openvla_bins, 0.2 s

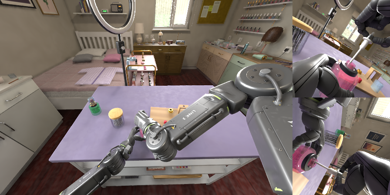R -2 92 464, 28 -16 95, -94 -23 24, 3, tips 16 27 91, 15 48 92, 5 38 53, -8 36 47, -18 35 43. L 2 183 529, 91 -4 41, 33 67 -67, 56, tips 13 -4 105, 18 -73 105, 3 -73 105, -11 -74 102, -23 -70 92. Base. Camera 520, 0 -78 -62

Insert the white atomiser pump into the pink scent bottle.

128 131 131 128 128 128 0 128 128 128 128 128 128 128 128 128 128 128 128 128 128 128 128 128 128 128 128 128 132 128 128 128 128 128 128 128 128 128 128 128 128 128 128 128 128 128 128
